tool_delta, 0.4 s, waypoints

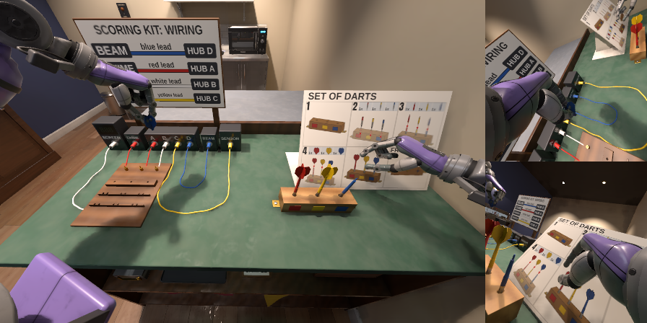R 356 304 344, -53 73 43, -32 -64 69, 10, tips 15 29 124, 15 65 125, 7 44 74, -10 40 66. L -245 196 389, 3 100 7, -72 7 -69, 0, tips 15 -37 124, 17 -53 125, 7 -45 63, -10 -43 56. Base. Head 23 42. Camera 424, 0 67 74, 100 0 0

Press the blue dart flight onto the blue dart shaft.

R500500500500500500501t500499500i500501500m500500500r500500500 L583445502500498501500t503483494i502517493m500500500r500499500 B500500500
